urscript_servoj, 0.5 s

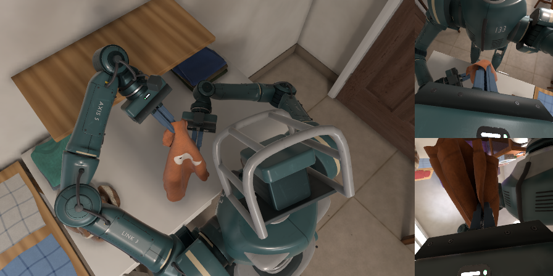R joints 57 36 -57 107 144 -74 111, 301 1 1024, -65 75 -12, -76 -65 0, 3. L joints 126 21 -91 74 -14 115 -98, 317 53 1232, -65 -19 -74, -13 98 -13, 2. Torso joints 323. Base. Camera 4 227 1891, 32 -30 -90, -67 -74 1
servoj([0.9938, 0.6197, -0.9983, 1.8649, 2.5185, -1.2917, 1.9309]) # right
rq_move(247) # right
servoj([2.1976, 0.3587, -1.5815, 1.2831, -0.2413, 2.0104, -1.7152]) # left
rq_move(249) # left
set_torso([0.323])
set_base([0.000, 0.000, 0.0000])

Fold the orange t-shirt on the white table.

servoj([0.9953, 0.6264, -0.9965, 1.8706, 2.5174, -1.2892, 1.9340]) # right
rq_move(255) # right
servoj([2.1991, 0.3690, -1.5832, 1.2941, -0.2404, 2.0011, -1.7069]) # left
rq_move(255) # left
set_base([0.000, 0.000, 0.0007])
